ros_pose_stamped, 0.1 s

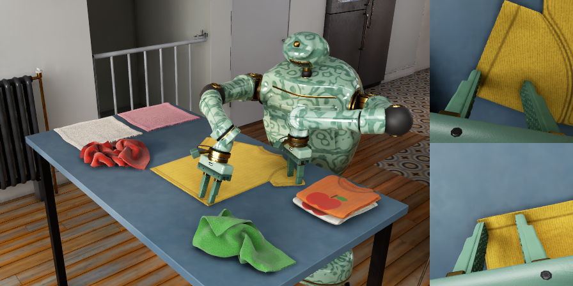R 743 -62 816, 33 -10 -94, -28 -96 1, 35. L 464 106 815, 1 -1 -100, -60 -80 0, 50. Base. Camera 1796 669 1553, -76 -51 -40, -56 83 0
right_pose: {position: {x: 0.7428, y: -0.0615, z: 0.8165}, orientation: {x: 0.975, y: -0.137, z: 0.174, w: 0.027}}
right_gripper: {position: 0.0352}
left_pose: {position: {x: 0.4637, y: 0.1060, z: 0.8148}, orientation: {x: 0.950, y: -0.314, z: 0.006, w: 0.003}}
left_gripper: {position: 0.0499}
base: {forward: 0.0000, left: 0.0000, turn_left: 0.000}

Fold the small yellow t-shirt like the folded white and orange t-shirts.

right_pose: {position: {x: 0.7420, y: -0.0651, z: 0.8136}, orientation: {x: 0.975, y: -0.137, z: 0.174, w: 0.027}}
right_gripper: {position: 0.0297}
left_pose: {position: {x: 0.4610, y: 0.1019, z: 0.8142}, orientation: {x: 0.949, y: -0.314, z: 0.006, w: 0.003}}
left_gripper: {position: 0.0398}
